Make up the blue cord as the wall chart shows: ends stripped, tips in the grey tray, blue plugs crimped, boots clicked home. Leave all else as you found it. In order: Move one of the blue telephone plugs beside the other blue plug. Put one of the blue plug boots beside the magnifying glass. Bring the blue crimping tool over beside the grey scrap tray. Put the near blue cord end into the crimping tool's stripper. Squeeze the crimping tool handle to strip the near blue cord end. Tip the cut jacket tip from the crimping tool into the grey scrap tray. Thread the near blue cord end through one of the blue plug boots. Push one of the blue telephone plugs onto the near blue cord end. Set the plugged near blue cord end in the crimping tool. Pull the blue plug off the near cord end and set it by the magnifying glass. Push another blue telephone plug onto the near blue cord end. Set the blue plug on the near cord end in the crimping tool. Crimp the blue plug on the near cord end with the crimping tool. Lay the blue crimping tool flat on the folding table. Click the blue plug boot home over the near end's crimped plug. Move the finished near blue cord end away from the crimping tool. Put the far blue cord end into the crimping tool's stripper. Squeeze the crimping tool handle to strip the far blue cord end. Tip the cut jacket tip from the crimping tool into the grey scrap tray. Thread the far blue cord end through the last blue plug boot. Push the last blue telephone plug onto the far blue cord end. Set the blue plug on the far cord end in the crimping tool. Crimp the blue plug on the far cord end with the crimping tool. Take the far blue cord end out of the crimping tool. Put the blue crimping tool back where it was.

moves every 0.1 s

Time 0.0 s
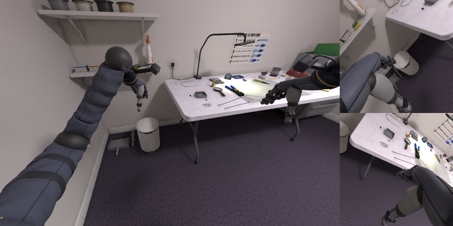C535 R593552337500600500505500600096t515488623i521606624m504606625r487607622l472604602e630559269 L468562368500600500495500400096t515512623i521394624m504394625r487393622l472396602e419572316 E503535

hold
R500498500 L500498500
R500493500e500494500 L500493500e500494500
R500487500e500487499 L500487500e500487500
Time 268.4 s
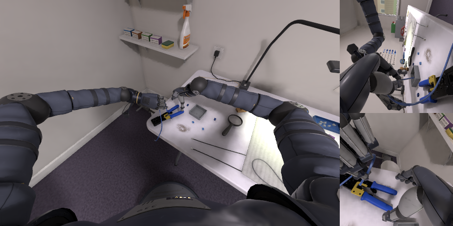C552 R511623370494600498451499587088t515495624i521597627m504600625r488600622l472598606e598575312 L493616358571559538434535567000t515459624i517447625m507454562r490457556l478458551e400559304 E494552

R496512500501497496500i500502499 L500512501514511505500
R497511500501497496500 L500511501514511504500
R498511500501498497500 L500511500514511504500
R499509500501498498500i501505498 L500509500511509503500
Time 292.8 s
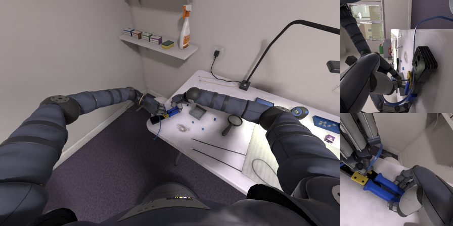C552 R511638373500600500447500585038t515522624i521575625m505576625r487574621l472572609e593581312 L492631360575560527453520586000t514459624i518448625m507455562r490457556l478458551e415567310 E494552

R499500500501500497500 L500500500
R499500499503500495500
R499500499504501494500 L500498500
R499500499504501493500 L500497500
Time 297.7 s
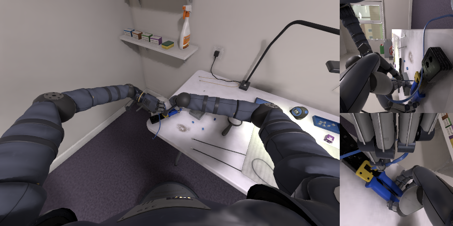C552 R511638374524596516447499585038t516522624i521575625m504575625r487566620l472572609e587581316 L492626361575560527453520586000t514459624i518448625m507455562r490457556l478458551e413564311 E494552

hold
hold
hold
hold
Lt503486495i501512495
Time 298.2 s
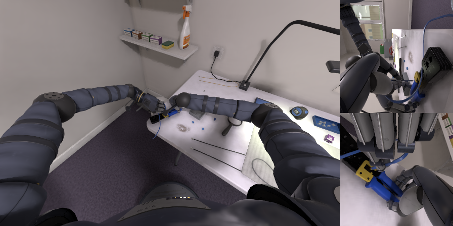C552 R511638374524596516447499585038t516522624i521575625m504575625r487566620l472572609e587581316 L492626361575560527453520586000t514459624i518448625m507455562r490457556l478458551e413564311 E494552

Lt502487496i500511496
Rt503538486r500500501 Lt502488496
Lt502489496i501511496
Lt503488496
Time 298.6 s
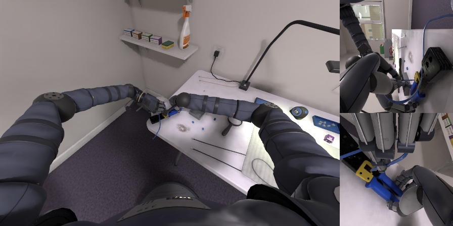C552 R510638374524596516447499585038t516522624i521575625m504575625r487566620l472572609e587581316 L492626361575560527453520586000t513459624i516447626m507455562r490457556l478458551e413564311 E494552

Lt503489496
Li502511496
hold
L500501502
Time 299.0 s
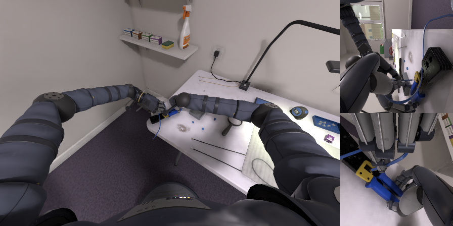C552 R510638374524596516447499585038t516522624i521575625m504575625r487566620l472572609e587581316 L492626361575560527453520586000t514459624i517447626m507455562r490457556l478458551e413564311 E494552

hold
hold
R502508500496500503500
R503508500495500505500
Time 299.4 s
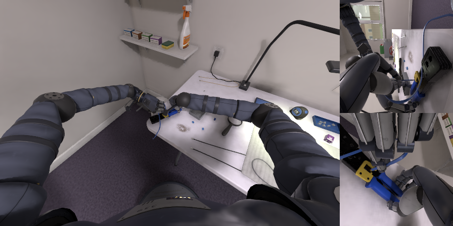C552 R510638374522596515447499585038t516522624i521575625m504575625r487566620l472572609e587581316 L492626361575560527453520586000t514459624i517447626m507455562r490457556l478458551e413564311 E494552

R503508500494500507500
R503508500493500507500
R503509500493500507500
R503509499493501507500t502538485r501501502
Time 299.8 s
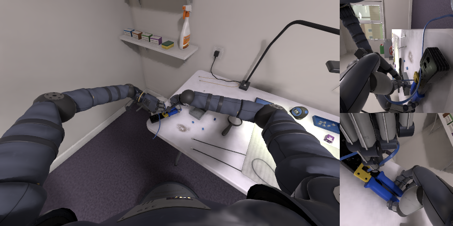C552 R511638374513599510446499584038t516521624i521574625m504574625r487565619l472572609e590581315 L492626361575560527453520586000t514459624i517447626m507455562r490457556l478458551e413564311 E494552

R504509499493501507500
R504510499493500507500
R504510499492500507500
R504511499492500507500t501539485r500502503
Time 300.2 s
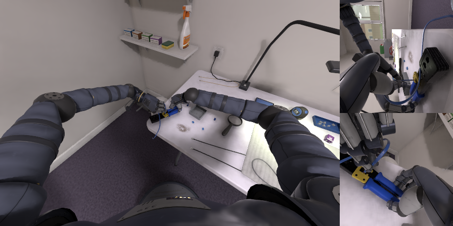C552 R511637375504600504446499584037t516521624i521574625m504574625r488566618l472572609e592581313 L492626361575560527453520586000t514459624i517447626m507455562r490457556l478458551e413564311 E494552

R503511498
Rt503539485i499479494r500501502
hold
hold
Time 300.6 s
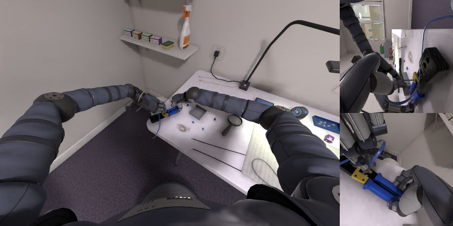C552 R511637374500600502446498584037t516522624i521574625m504574625r488566618l472572609e593581313 L492626361575560527453520586000t514459624i517447626m507455562r490457556l478458551e414564311 E494552

R504512496t501521495i500489498m500494499r500500501
R505512495t499500500i501500500m500499500
R505512494t500498500i500501500m500501500r500501501l500502500
R506512493t500497500i500502500m500502500r500503501l500503500 L501501501
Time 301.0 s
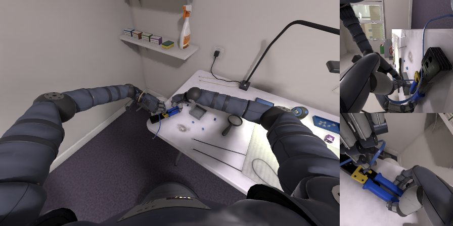C552 R511637374500600502446498584043t517518625i521577625m504577625r488567617l472572609e594581312 L492626361575560527453520586000t514459624i517447626m507455562r490457556l478458551e414564310 E494552

R506512493t499498500i500502500m500503500r500504501l500505500
R506512493t498493500i500505500m500506500r500508502l500510500
R505512494t498485499i500514499m500514499r500515503l501514500
Rt497485499i500515499m500516499r500520504l501512499
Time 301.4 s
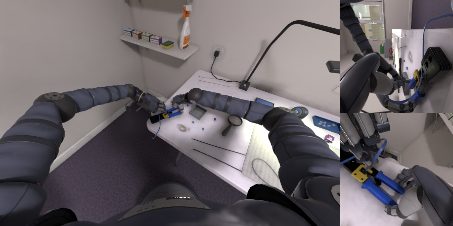C552 R512637372500600502446498584064t516508625i521587625m504587625r488575617l472585610e596581311 L492626361575560527453520586000t514459624i517447626m507455562r490457556l478458551e414564311 E494552

Rt498489499i500510500m500510500r500523504l501505499
Rt499499500i500499500m500499500r499522503l500503499
Rt500504500i500494500m500494500r499522502
Ri500495500m500495500r499509500
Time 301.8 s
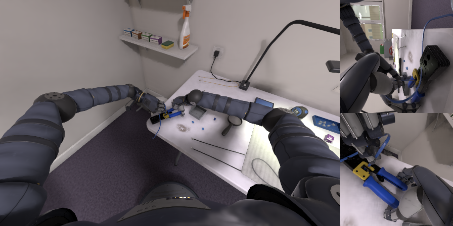C552 R513640371500600500446500584076t514501624i521593625m504592624r488598621l472592608e596581310 L492626361575560527453520586000t514459624i517447626m507455562r490457556l478458551e414564310 E494552

Rm500498501r500496501l500501500
Rr500492501
Rm500498501r500493500
Ri500499501r500496500
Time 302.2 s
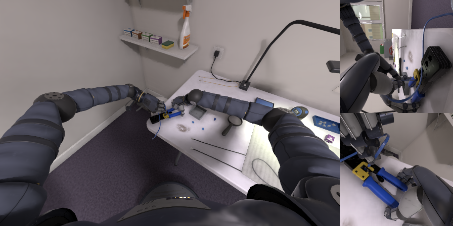C552 R513640371500600500446500584073t515503624i521591625m504592625r488593622l472593608e595581311 L492626361575560527453520586000t514459624i517447626m507455562r490457556l478458551e413564310 E494552

hold
Ri500499500
Rm500498501
hold
Rm500497500
hold
R500502499
R500499499
